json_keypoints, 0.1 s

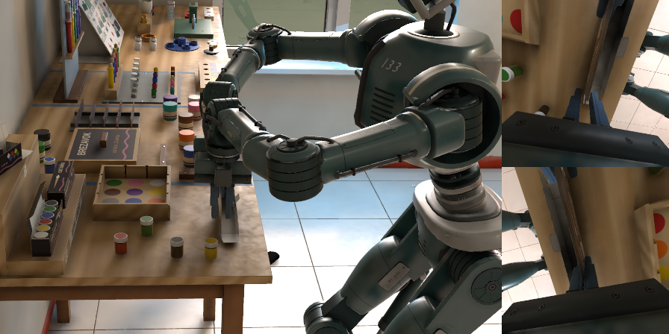R 429 -93 35, 0 22 -98, 100 -3 0, 0. L 432 42 56, 1 -2 -100, -100 4 -1, 16. Base. Camera 536 1478 780, -10 -91 -40, -99 9 4
{"right": {"points": [428.2, -118.7, 152.5, 418.4, -92.4, 35.4, 438.6, -93.0, 35.3]}, "left": {"points": [431.0, 45.1, 175.6, 414.2, 42.9, 55.4, 450.4, 41.4, 55.8]}, "base": [0.0, 0.0, 0.000]}

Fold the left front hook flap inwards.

{"right": {"points": [428.0, -118.6, 152.5, 418.4, -92.4, 35.4, 438.4, -92.9, 35.3]}, "left": {"points": [408.6, 48.3, 176.4, 391.9, 48.7, 56.2, 428.2, 47.2, 56.6]}}
